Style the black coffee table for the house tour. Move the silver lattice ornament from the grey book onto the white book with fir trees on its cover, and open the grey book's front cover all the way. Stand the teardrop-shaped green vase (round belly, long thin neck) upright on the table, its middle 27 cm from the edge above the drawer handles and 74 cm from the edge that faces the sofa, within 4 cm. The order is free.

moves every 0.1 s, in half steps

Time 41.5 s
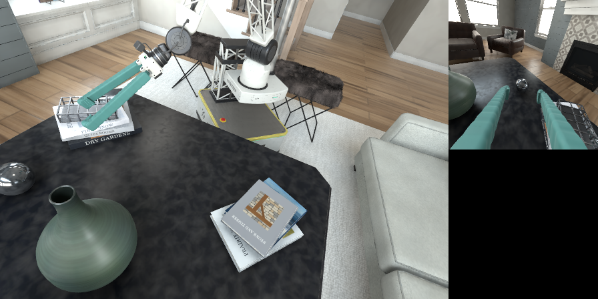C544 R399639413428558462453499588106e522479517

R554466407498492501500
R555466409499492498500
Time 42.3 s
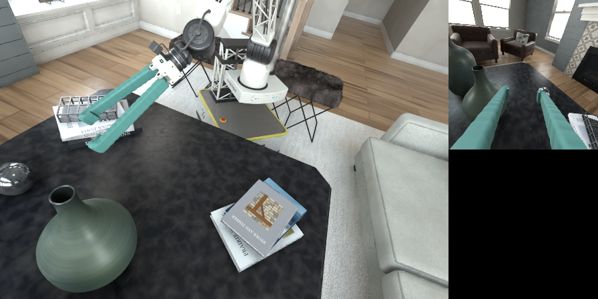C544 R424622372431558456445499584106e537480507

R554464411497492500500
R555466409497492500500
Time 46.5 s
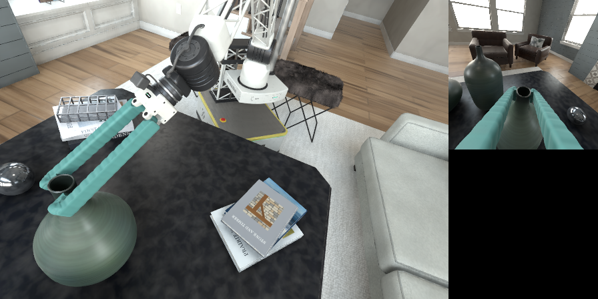C544 R429617317436558449437499578048e536502478

R523488545502504499500
R527484555493504500500
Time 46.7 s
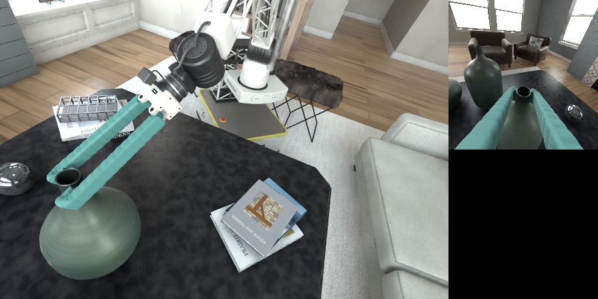C544 R432615320436555447437502578048e538499481

R531492574502504499500
R528490591509510499500
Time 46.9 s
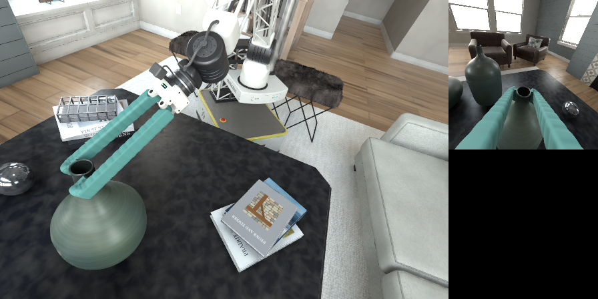C544 R435616326435556448438501578048e540494486

R538488594503508498500
R543490597496506498500
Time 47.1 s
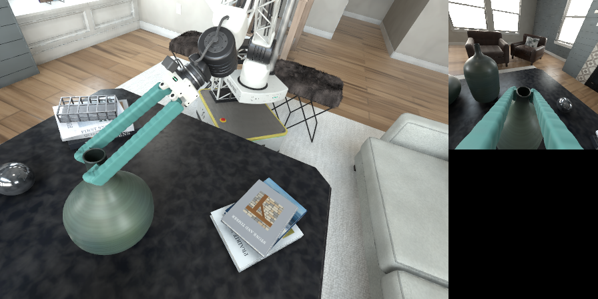C544 R440615338434555449440502580048e544489490

R544494609500508497500
R536486607506512498500
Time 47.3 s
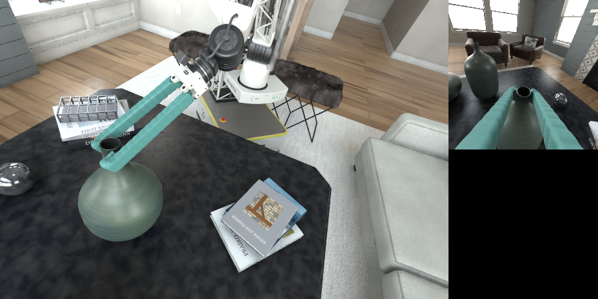C544 R444615350433557452442499581048e547483498

R543488604503512498500
R544492602498508497500
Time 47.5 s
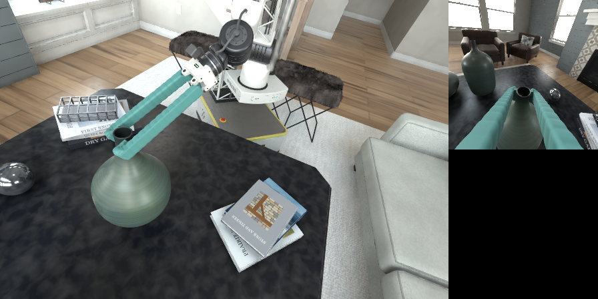C544 R449614360431555453444502583048e551479503

R543494607500508497500
R538494611508512497500
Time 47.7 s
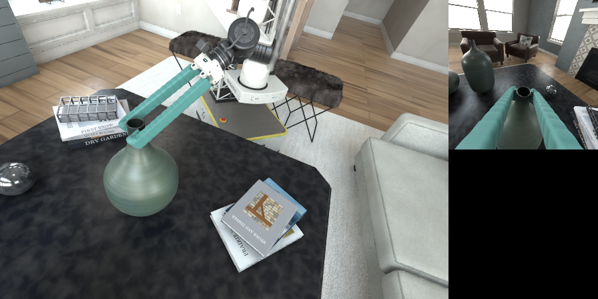C544 R454615372431557456446500584048e554474511

R541490601504512499500
R546492598496508498500
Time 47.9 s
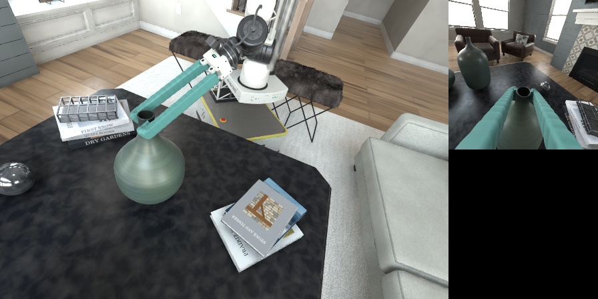C544 R459614382429555456448501586048e557471516

R543494604499508498500
R538496611510510497500
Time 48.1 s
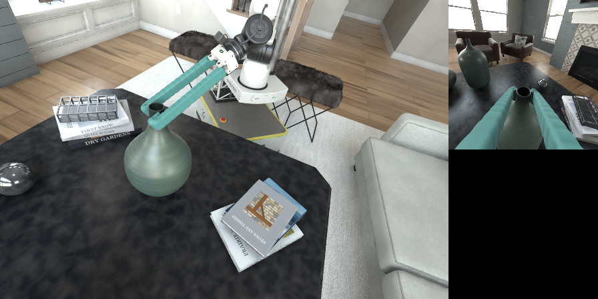C544 R463615394429557459450499587048e560467523

R538492601506510498500
R546492598493508497500
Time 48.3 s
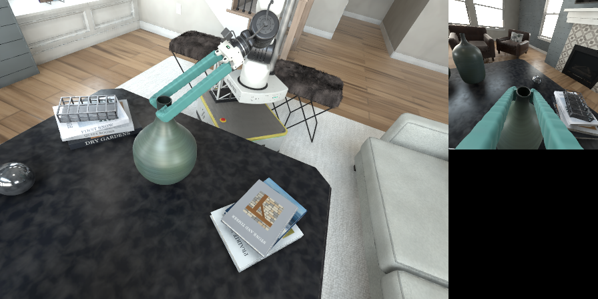C544 R466615402428558462452498588048e563464529

R545492600496508498500
R541498608510510497500
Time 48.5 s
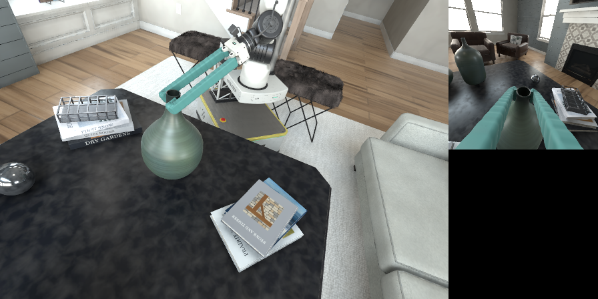C544 R473615416427557462454500589048e566460537

R540494600509512499500
R544492592494508499500
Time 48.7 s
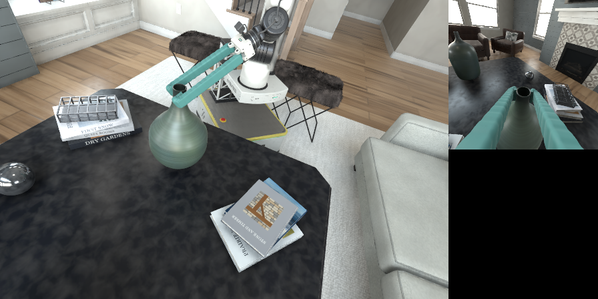C544 R477614426426556464457500590048e569458542

R541496591496506498500
R533504590509508496500
